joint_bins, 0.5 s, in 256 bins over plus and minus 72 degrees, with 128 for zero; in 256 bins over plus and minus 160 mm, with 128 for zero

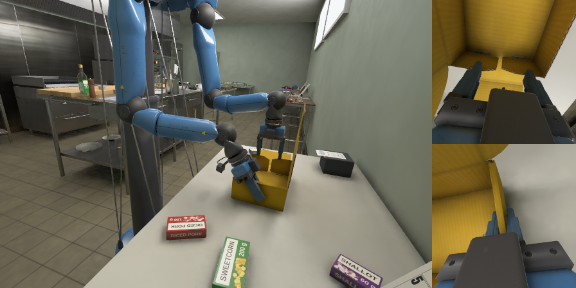R joints -13 -10 97 -9 -52 15, 489 -151 38, 59 1 -81, 1 -100 0, 14. L joints -16 8 94 0 -102 -75, 466 104 86, 1 0 -100, -100 2 -1, 78. Torso joints 771. Base. Camera 578 -750 400, -37 87 -32, 91 40 5

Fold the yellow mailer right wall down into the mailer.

128 128 127 128 129 128 29 128 128 128 128 128 128 213 128 128 128 128
